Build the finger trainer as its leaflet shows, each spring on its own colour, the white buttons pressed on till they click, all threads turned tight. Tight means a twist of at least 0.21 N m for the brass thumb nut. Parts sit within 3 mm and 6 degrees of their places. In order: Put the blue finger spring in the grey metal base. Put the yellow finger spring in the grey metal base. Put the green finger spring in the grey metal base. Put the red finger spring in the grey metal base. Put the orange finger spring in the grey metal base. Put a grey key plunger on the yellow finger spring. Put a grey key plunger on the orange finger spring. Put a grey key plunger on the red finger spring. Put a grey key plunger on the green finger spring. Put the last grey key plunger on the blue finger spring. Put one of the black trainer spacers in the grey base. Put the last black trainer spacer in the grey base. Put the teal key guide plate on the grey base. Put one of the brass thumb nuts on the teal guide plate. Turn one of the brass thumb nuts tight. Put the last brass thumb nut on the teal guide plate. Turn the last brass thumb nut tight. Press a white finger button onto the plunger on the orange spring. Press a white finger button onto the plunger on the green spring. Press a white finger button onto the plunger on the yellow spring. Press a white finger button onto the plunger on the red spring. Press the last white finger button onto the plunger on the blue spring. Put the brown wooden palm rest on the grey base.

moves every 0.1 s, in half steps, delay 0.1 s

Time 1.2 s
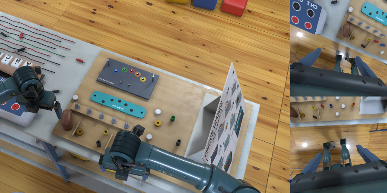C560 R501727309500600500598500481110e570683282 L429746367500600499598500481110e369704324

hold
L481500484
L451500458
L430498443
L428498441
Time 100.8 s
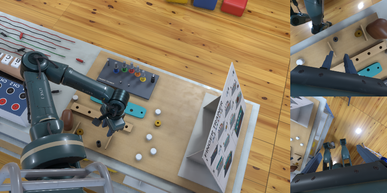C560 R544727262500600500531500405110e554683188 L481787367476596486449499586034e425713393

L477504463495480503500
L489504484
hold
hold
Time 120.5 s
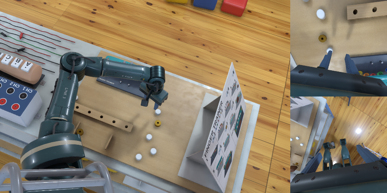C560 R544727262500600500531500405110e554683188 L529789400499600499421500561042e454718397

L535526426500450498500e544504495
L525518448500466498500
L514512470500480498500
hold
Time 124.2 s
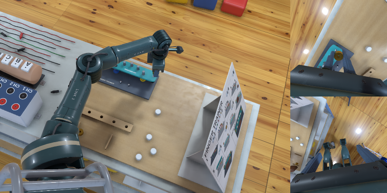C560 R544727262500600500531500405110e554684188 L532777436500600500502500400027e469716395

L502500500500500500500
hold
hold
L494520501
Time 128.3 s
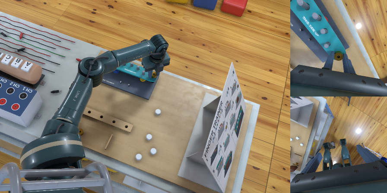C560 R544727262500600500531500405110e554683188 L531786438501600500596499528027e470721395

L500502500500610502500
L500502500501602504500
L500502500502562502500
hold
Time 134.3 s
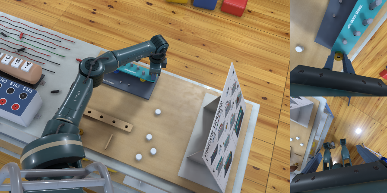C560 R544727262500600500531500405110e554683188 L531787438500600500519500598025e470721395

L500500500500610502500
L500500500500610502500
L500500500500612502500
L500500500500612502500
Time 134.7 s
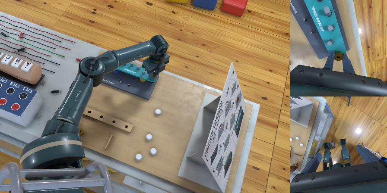C560 R544727262500600500531500405110e554683188 L531787438500600500586500550025e470721395

L500500500500612502500
L500500500500612502500
L500500500502604502500
L500500500502564502500
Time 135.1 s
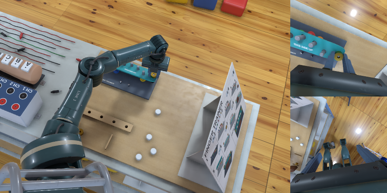C560 R544727262500600500531500405110e554683188 L531787438501600499595499468025e470721395

L500500500500524502500
hold
hold
L500500500500500500510
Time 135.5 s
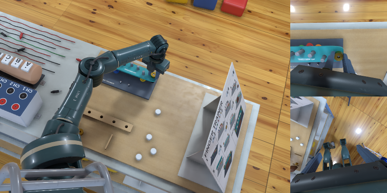C560 R544727262500600500531500405110e554683188 L531787438500600500581499442025e470721395

hold
hold
hold
L500500500502492502500
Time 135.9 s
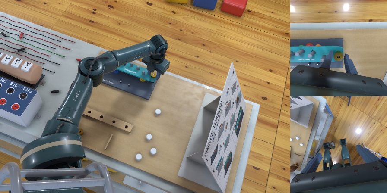C560 R544727262500600500531500405110e554683188 L531787438501600500581499442035e470721395

L500500500500452500500
L500500500500410498500
L498500500500392500500
L500498500500390500500
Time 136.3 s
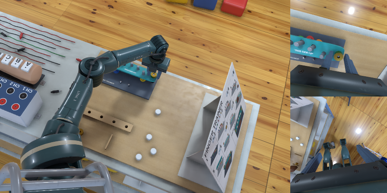C560 R544727262500600500531500405110e554683188 L531787438500600500596500474035e470721395

L500500500500390498500
L500500500500388498500e502492502
L500500500500388498500
L500500500500390498500
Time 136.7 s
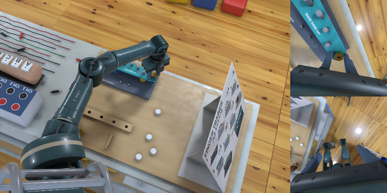C560 R544727262500600500531500405110e554683188 L531787438500600500584500555035e470721395

L500500500500388500500
L500500500500388500500
L502500500500390498500
L500500500502388498500
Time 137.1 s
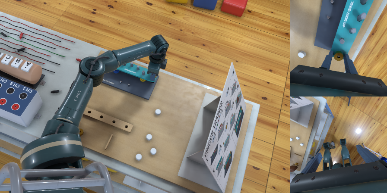C560 R544727262500600500531500405110e554683188 L531787438500600500515500599035e470721395

L500500500500390500500
L500500500500390500500
L500500500500390500500
L498500500500390498500
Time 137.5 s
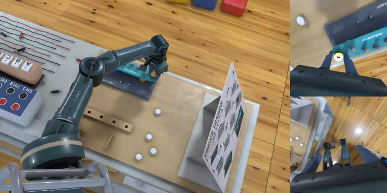C560 R544727262500600500531500405110e554683188 L531787438500600500436500577035e470721395

L500500500500388498500
L500500500500388500500
L500500500500390500500e504494501
L500500500502390500500
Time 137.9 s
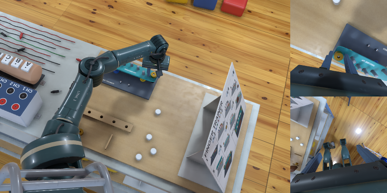C560 R544727262500600500531500405110e554683188 L531787438500600499400500503035e470721395

L500500500500388498500
L500500500500388498500
L500500500500390500500
L500500500500390500500
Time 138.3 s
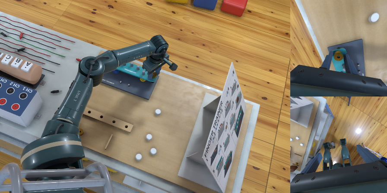C560 R544727262500600500531500405110e554683188 L531787438500600500432500427035e470720395

L500500500500390500500
L498500500500396498485
L500500500500436498500
L500500500500478500500
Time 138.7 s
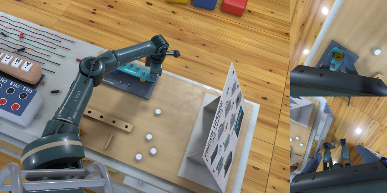C560 R544727262500600500531500405110e554683188 L531787438500600500507500400033e470721395

hold
L500500500500508500500
L500500500500548500494
L500500500500590502500
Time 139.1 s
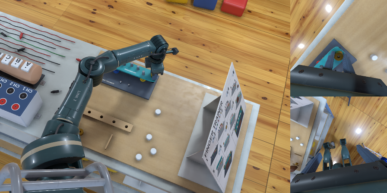C560 R544727262500600500531500405110e554683188 L531787438500600500515500401025e470721395

L502500500500606502500
L500500498500610502500
L500500498500612502500e504494501
L500500498500612502500
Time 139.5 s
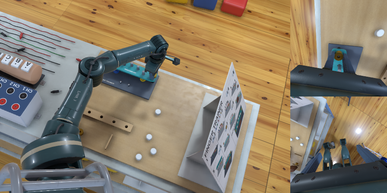C560 R544727262500600500531500405110e554683188 L531787438500600500444500417025e470721395

L500500498500612502500
L500500498500610502500
L500500498500612502500
L500500498500612502500
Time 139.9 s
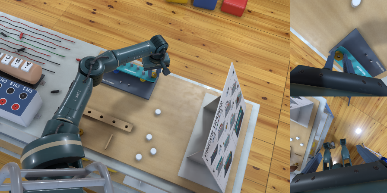C560 R544727262500600500531500405110e554683188 L531787438501600500401501487025e470720395

L500500498500612502500
L498500498499610504500
L498500498501610504500
L498500498502612502500
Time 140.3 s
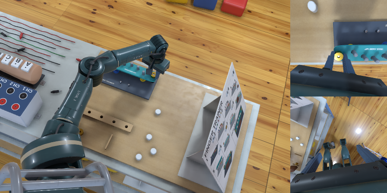C560 R544727262500600500531500405110e554683188 L531787438501600500425501566025e470721395

L498500498500612502500
L498500500500610502500
L498500500500612502500
L498500500502610502500
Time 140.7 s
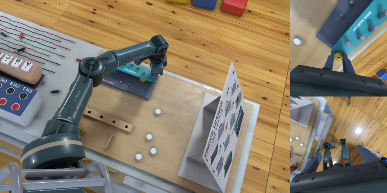C560 R544727262500600500531500405110e554683188 L531787438501600500500500600025e470721395

L498500500502610502500
L498500500500610502500e502494500
L498500500500612502500
L500500500502612502500
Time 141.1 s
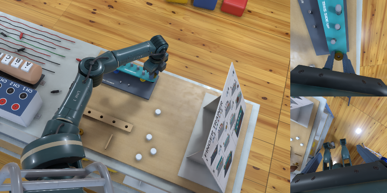C560 R544727262500600500531500405110e554683188 L531787438501600500574500567025e470721395

L500500500502610502500
L500500502500610502500
L500500502500612502500
L500500502502604502500
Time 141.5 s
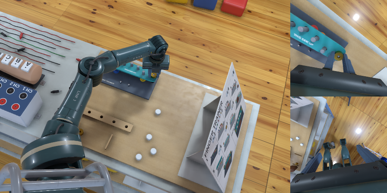C560 R544727262500600500531500405110e554683188 L531787438501600500599499489025e470721395

L500500500502564502500
L500500500502522502500
hold
hold
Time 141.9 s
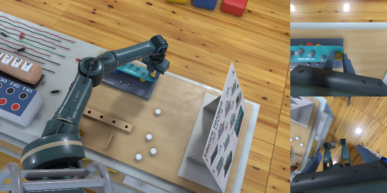C560 R544727262500600500531500405110e554683188 L531787438501600500582499442025e470721395

L500500500502500502510
hold
hold
hold
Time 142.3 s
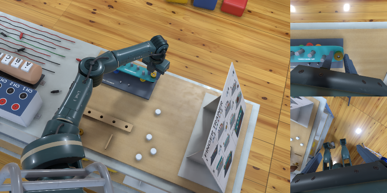C560 R544727262500600500531500405110e554683188 L531787438500600500582500442035e470721395

L500500500500492500500
L500500500500452498500
L500500500500410498500
L500500502500394500500
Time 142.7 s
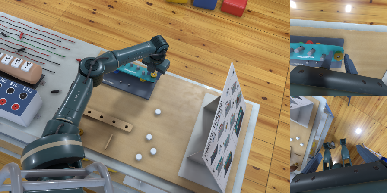C560 R544727262500600500531500405110e554683188 L531787438500600500590500456035e470721395

L500500500500390500500
L500500500500390498500e498494500
L500500500500388498500
L500500500500388498500
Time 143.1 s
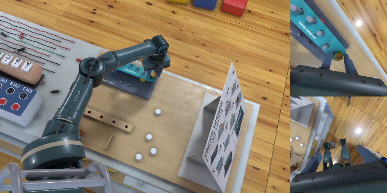C560 R544727262500600500531500405110e554683188 L531787438500600500593500536035e470721395

L500502500500390498500
L500500500500390498500
L500500500500390500500
L500500500500388500500
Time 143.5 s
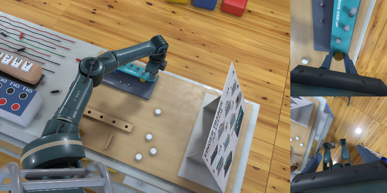C560 R544727262500600500531500405110e554683188 L531787438500600500535500594035e470721395

L500500500500390498500
L500500500500390498500
L500500500500388500500
L500500500500388500500e504492501
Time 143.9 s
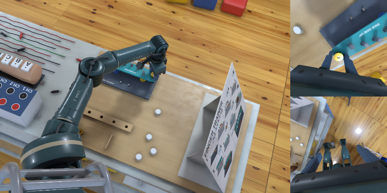C560 R544727262500600500531500405110e554683188 L531787438500600500453500588035e470721395

L500500500500390498500
L500498500502388498500
L500500500500390500500
L500500500500390500500
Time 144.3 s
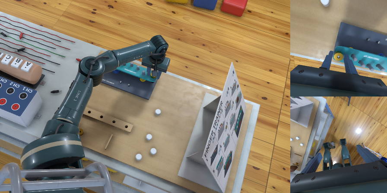C560 R544727262500600500531500405110e554683188 L531787438500600500403500523035e470720395

L500500500500390500500
L500500500500388498500
L500500500500388498500
L500500500500390500500
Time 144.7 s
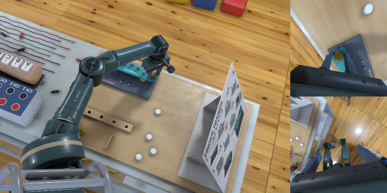C560 R544727262500600500531500405110e554683188 L531787438500600500418500442035e470721395

L500500500500388500500
L500500498500388498500
L500500500500398498485
L500500500500436500500
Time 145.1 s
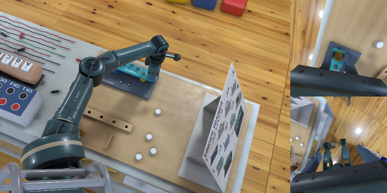C560 R544727262500600500531500405110e554683188 L531787438500600500489500401035e470721395

L500500500
hold
L500500500500508500500
L500500500500546500494
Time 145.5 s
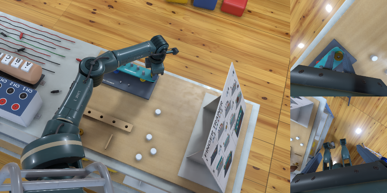C560 R544727262500600500531500405110e554683188 L531787438500600500517500401026e470721395

L500500500500590500500
L500500500500608502500e498494498
L500500500500610502500
L500500500500610502500
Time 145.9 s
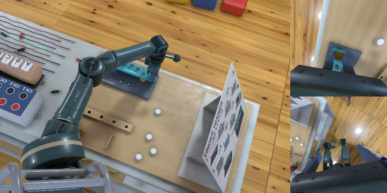C560 R544727262500600500531500405110e554683188 L531787438500600500462500407025e470721395

L500500500500612502500
L500500500500612502500
L500500500500610502500
L500500500500610502500
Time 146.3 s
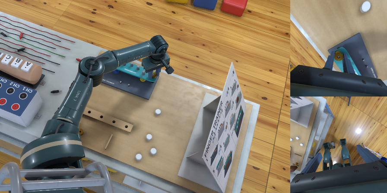C560 R544727262500600500531500405110e554683188 L531787438501600500406501467025e470721395

L500500500500612502500
L500500500502612502500
L500500500502612502500
L500500500502612502500
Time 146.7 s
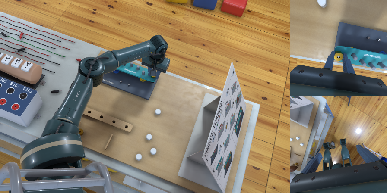C560 R544727262500600500531500405110e554683188 L531787438501600500413501549025e470721395

L500500500502610502500
L500500500502612502500
L500500500502612502500
L500500500502612502500
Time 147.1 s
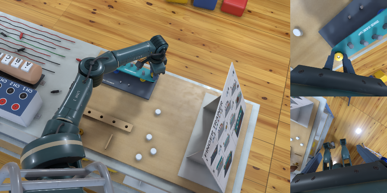C560 R544727262500600500531500405110e554683188 L531787438501600500479501598025e470721395

L500500500500610502500e500494498
L500500500500610502500
L500500500500610502500
L500500500500610502500
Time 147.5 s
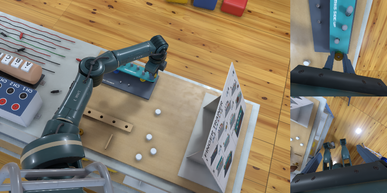C560 R544727262500600500531500405110e554683188 L531787438501600500559500581025e470721395

L500500500500610502500
L500500500502612502500
L500500500502612502500
L500500500500610502500
